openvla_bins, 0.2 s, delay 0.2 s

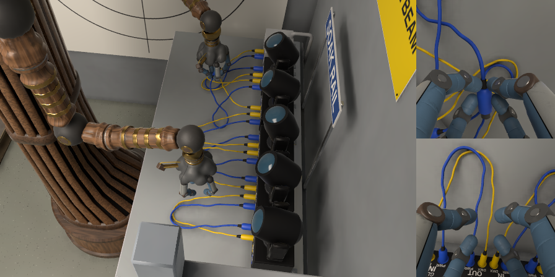R -30 160 1386, 7 56 82, 66 -64 38, 43, tips 0 -31 179, 32 0 179, 1 31 179, -31 0 179. L 26 -279 1748, 6 57 82, -96 25 -11, 22, tips 0 16 178, 19 -1 175, 2 -26 179, -22 2 177. Base. Camera 1391, 2 -57 -82

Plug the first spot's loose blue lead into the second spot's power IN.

128 128 128 128 128 128 56 128 128 128 128 128 128 128 128 128 128 128 128 147 145 118 118 168 170 10 128 128 128 128 128 128 128 128 128 128 128 128 128 128 128
